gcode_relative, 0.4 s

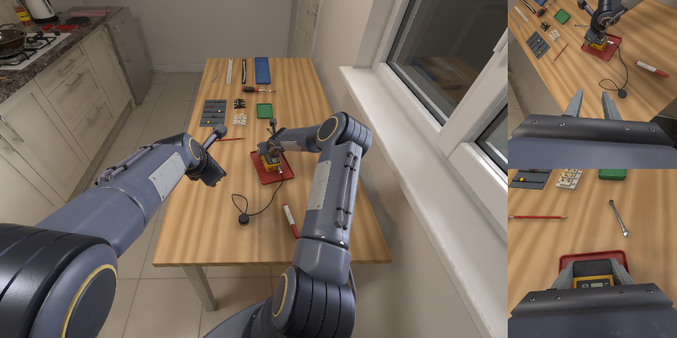R 602 -587 33, 58 -25 -78, -40 -92 -1, 65. L 461 -266 257, 34 -51 -79, -94 -10 -33, 36. Camera 35 -54 750, 53 -43 -73, -63 -78 0

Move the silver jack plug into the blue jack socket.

T1 G91 G1 X-0.1 Y-0.5 Z-6.7 A-0.4 B0.2 C0.1 S79.8
